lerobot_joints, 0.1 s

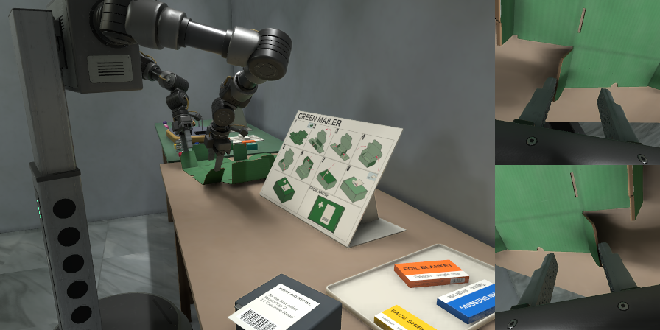R joints 74 41 -116 122 -36 -22 -19, 370 -144 865, 5 44 -90, -10 -89 -44, 50. L joints 69 40 -101 112 -49 -11 -34, 403 142 865, -4 -44 -90, -10 -89 44, 51. Torso joints 827. Base. Camera -247 -1273 1200, 54 80 -26, 83 -56 -2
{"right_j1.pos": 74.2, "right_j2.pos": 40.8, "right_j3.pos": -116.0, "right_j4.pos": 121.6, "right_j5.pos": -35.6, "right_j6.pos": -22.5, "right_j7.pos": -19.1, "right_grip.pos": 45, "left_j1.pos": 68.6, "left_j2.pos": 39.9, "left_j3.pos": -101.3, "left_j4.pos": 111.9, "left_j5.pos": -48.6, "left_j6.pos": -11.2, "left_j7.pos": -33.8, "left_grip.pos": 46, "t1.pos": 827.0, "forward.pos": 0.0, "left.pos": 0.0, "turn_left.pos": 0.0}

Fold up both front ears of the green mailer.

{"right_j1.pos": 73.5, "right_j2.pos": 38.1, "right_j3.pos": -114.3, "right_j4.pos": 120.9, "right_j5.pos": -34.3, "right_j6.pos": -22.3, "right_j7.pos": -18.1, "right_grip.pos": 45, "left_j1.pos": 67.6, "left_j2.pos": 37.8, "left_j3.pos": -99.9, "left_j4.pos": 111.9, "left_j5.pos": -47.0, "left_j6.pos": -10.9, "left_j7.pos": -32.6, "left_grip.pos": 46, "t1.pos": 825.8, "forward.pos": 0.0, "left.pos": 0.0, "turn_left.pos": 0.0}
